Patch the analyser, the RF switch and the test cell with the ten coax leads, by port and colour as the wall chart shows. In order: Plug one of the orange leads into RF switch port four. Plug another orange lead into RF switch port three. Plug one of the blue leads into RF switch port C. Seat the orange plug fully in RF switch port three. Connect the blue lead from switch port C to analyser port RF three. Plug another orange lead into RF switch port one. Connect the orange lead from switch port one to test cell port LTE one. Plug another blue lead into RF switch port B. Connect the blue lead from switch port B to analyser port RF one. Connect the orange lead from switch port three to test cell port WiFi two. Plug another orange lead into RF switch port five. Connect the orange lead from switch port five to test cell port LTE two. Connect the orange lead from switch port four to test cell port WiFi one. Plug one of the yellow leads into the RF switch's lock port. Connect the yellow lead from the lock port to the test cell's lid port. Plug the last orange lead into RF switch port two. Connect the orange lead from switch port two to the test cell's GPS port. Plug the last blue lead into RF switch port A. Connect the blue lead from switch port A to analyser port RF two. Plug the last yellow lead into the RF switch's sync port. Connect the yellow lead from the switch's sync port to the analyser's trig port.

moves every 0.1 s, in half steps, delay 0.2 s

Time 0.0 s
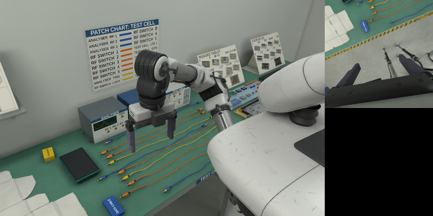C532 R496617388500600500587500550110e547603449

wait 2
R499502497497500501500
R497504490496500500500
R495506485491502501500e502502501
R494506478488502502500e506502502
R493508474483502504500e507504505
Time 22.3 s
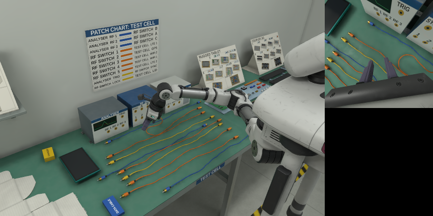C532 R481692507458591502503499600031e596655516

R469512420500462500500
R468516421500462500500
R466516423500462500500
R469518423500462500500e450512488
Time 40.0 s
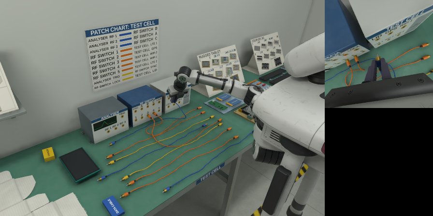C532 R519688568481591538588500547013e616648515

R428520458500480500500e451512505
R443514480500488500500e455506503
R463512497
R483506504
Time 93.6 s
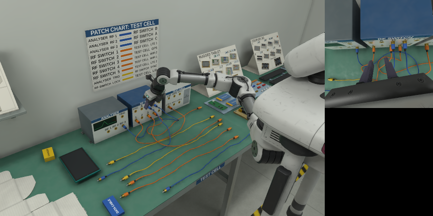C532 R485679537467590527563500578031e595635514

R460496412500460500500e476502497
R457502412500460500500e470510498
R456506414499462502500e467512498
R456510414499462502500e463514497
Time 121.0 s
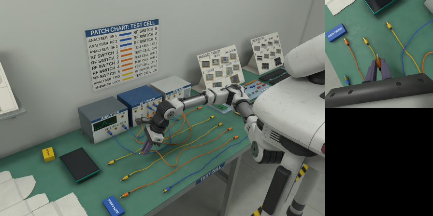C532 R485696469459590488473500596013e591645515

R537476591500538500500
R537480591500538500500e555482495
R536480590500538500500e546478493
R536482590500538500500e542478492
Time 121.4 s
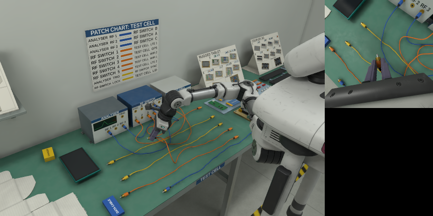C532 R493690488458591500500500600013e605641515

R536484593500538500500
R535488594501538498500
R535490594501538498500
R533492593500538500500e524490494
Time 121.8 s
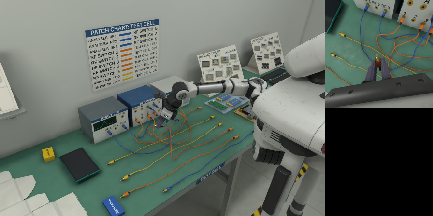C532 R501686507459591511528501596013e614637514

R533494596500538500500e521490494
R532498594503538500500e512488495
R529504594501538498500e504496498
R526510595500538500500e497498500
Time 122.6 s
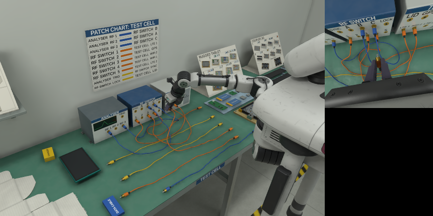C532 R513687547471591531574500568013e619636513

R476570537e465534509
R474568530e464532508
R479552521502500501500e478528504
R485536514e487522502
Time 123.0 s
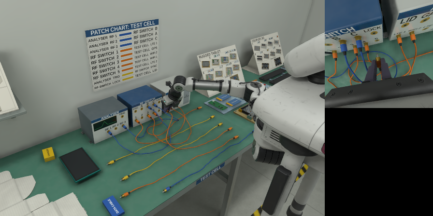C532 R510699560474591533578500562013e613643515

R493516508
hold
R500502500
hold
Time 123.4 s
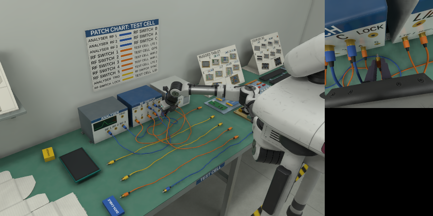C532 R507708564474591533578500562013e609648516

R500500500
hold
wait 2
R497498513
R493496523
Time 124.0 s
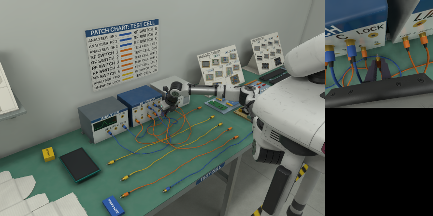C532 R507708563474591533578500562013e609648516

R489498525
R487500524
R484500521
R486500519
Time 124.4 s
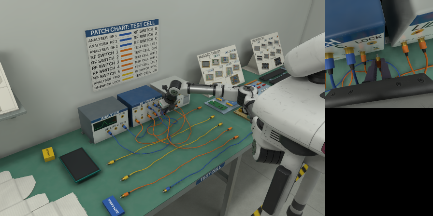C532 R506707567474591533578500562013e606649516

R486500517
R486498517
R487498515
hold
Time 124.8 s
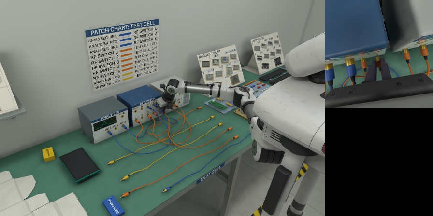C532 R504707571475591532578500562013e602650516

hold
R496500502e503492500
R498500499
R500500497
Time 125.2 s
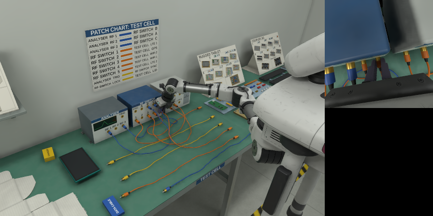C532 R503707572475591532578500562013e601650516

hold
hold
R498500499500500500515
hold
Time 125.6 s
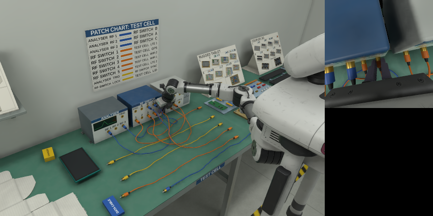C532 R503708572474590534578499562013e602649516

hold
hold
R500500497
hold
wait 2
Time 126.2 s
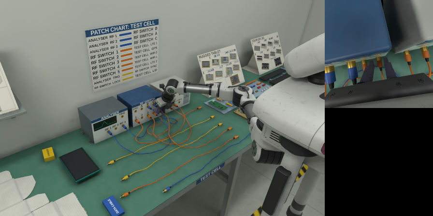C532 R502708571474590534578500562028e601649516

R508484494
R519466485500502500503
R542452476500510500500
R562452472499520502500
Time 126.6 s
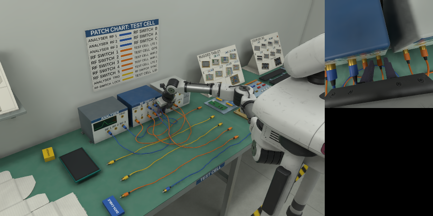C532 R504705570474590534578500562028e602648516

R572460473499530502500e559460490
R571468474498538499500e550460488
R572476475498540499500e546464487
R572480478498540499500
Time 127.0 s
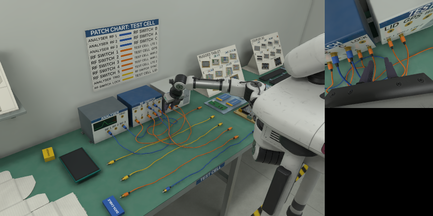C532 R516696565479590537587500548031e614642514

R574482479500540500500
R572484478500540500500
R575486478498540499500e539474483
R575488478498540499500e537474482
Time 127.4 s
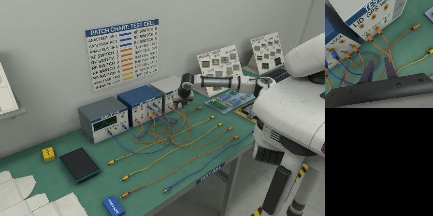C532 R531692560491590542598500521031e623635512

R575492478498540499500e538476480
R574494479500540500500
R574496479500540500500
R575498478500540500500
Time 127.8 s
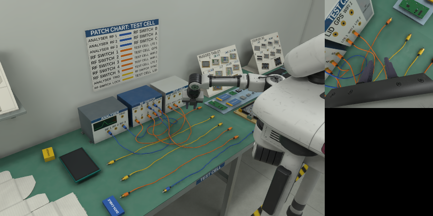C532 R547690555503591542600500492031e632630508

R575502478498540499500
R575506478498540499500e537492479
R575510478498540499500e535490478
R575514478500540500500e535494478
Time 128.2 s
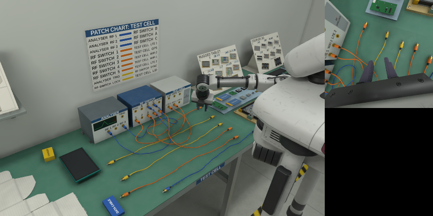C532 R563690551515591540593500464031e641629504

R572520478500540500500e534500479
R569524478498540499500e533504481
R569530478498538499500e533508481
R567534479500538500500e531512482
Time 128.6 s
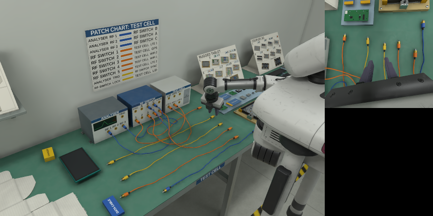C532 R579693546526590534579501438031e648628499

R562542480500534500500e531516482
R555546482500528500500
R543542487500516500500
R528530492498508499500
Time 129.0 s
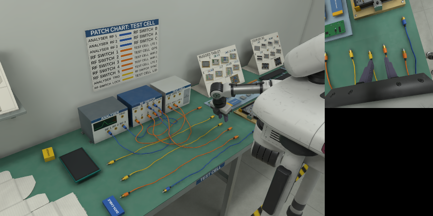C532 R593701542534591526560500420031e655630495

R512516495
R504506498500500500500
hold
hold
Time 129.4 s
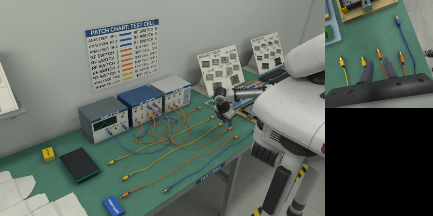C532 R598706540536591523555500417031e659633493

hold
R509514505500494500500
R518530510500490500500
R521540510500490500500
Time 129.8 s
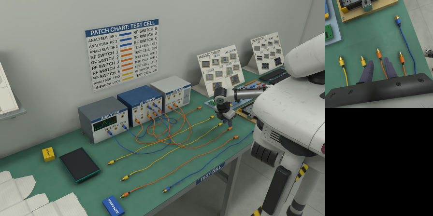C532 R598706540535591524556500417031e659634493

R519542511500492500500e510516495
R513536509500494500500e508512497
R507528504e502514501
R503516500e503510500
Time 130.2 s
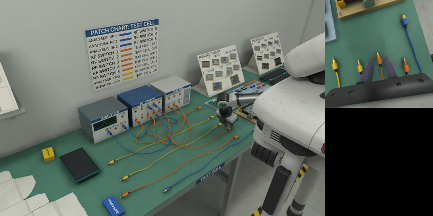C532 R602715543534591526561500421031e662637491

Re500502500
hold
R500504500500500500469
hold
